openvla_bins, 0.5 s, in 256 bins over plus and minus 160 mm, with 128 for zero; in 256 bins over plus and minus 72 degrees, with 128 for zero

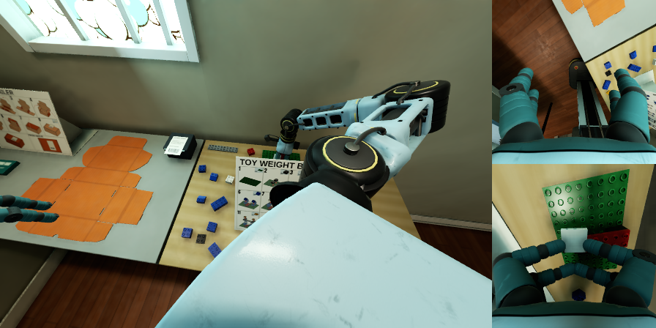R 162 -22 760, -1 59 81, 29 -77 57, 20, tips 19 -17 108, 19 18 109, -19 5 107, -19 -5 107. L -414 129 273, 0 59 81, 62 -64 46, 112, tips 19 66 131, 19 -66 131, -19 -66 131, -19 66 131. Base. Head -52 54. Camera 1441, 0 -59 -81

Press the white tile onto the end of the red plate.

139 132 140 128 124 122 12 128 128 128 128 128 128 128 128 128 128 128 128 128 128 128 128 128 128 255 128 128 128 128 128 128 128 128 128 128 128 128 128 128 128 128 128
